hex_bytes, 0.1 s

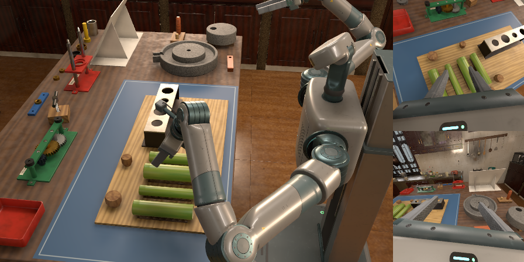R 273 639 1686, -95 31 0, 8 24 97, 128. L -110 808 927, -39 84 38, 41 -21 89, 64. Base. Camera 996, 0 61 79, 100 0 0

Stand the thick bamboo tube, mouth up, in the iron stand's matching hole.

80080080080080080000072F72083C9067A1760802800800800
